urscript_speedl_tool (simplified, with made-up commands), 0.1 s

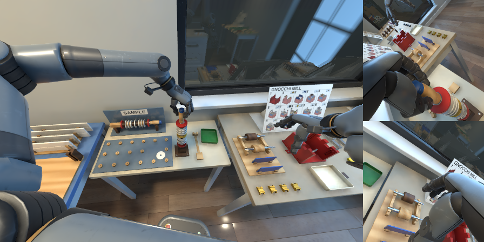R 399 376 269, 0 100 0, 15 0 99, 96, tips 17 -13 122, 29 106 123, 6 107 125, -18 107 121. L 0 386 403, -1 100 0, -98 -1 22, 19, tips 16 -29 123, 25 -64 125, 6 -64 124, -13 -41 58. Head 8 47. Camera 715, 0 73 68, 100 0 0

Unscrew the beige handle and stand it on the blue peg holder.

right: speedl(in_tool([0.000, 0.000, 0.000, 0.00, 0.00, 0.00]), a=5)
right: rq_move(0)
right: set_thumb([0.000, 0.000, 0.000])
right: set_index([0.000, 0.000, 0.000])
right: set_middle([0.000, 0.000, 0.000])
right: set_ring([0.000, 0.000, 0.000])
left: speedl(in_tool([0.000, 0.000, 0.000, 0.00, 0.01, -1.45]), a=5)
left: rq_move(245)
left: set_thumb([0.000, 0.000, 0.000])
left: set_index([0.000, 0.000, 0.000])
left: set_middle([0.000, 0.000, 0.000])
left: set_ring([0.000, 0.000, 0.000])
set_head([0.00, 0.00])
